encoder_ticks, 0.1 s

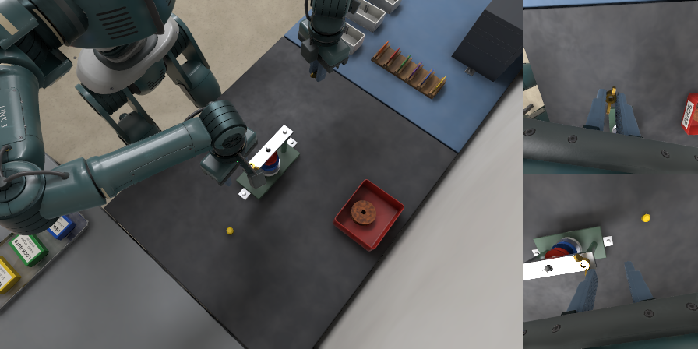R joints 96 32 -99 103 -86 84 68, 441 -105 140, 0 0 -100, 4 -100 0, 40. L joints 101 48 -100 110 -84 86 135, 431 191 164, 0 0 -100, 96 -28 0, 15. Torso joints 428. Base. Camera 677 -271 864, -24 26 -94, 76 65 -2
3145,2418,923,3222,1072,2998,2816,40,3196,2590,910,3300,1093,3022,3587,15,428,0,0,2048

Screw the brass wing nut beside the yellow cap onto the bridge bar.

3152,2412,931,3214,1084,3009,2813,40,3195,2591,909,3300,1091,3019,3586,8,429,0,0,2048
